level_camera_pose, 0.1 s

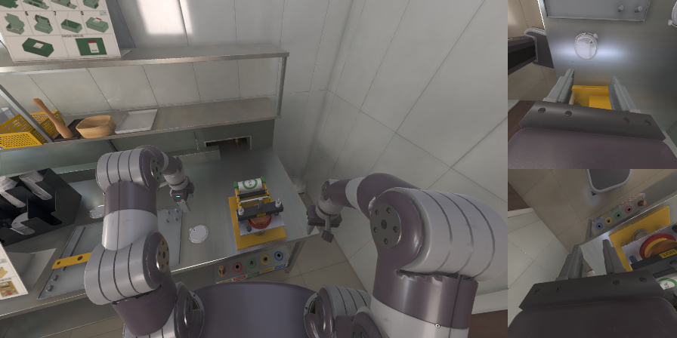R 226 591 290, -1 100 -1, -100 -1 9, 38. L -293 633 441, 1 100 -1, -9 1 100, 64. Base. Camera 883, 0 69 72, 100 0 0
R557648322499600499400499509038 L427658360501600499491501600064 B500500500

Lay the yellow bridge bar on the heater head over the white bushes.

R557648322499600499400500509038 L419670367500600500495500600064
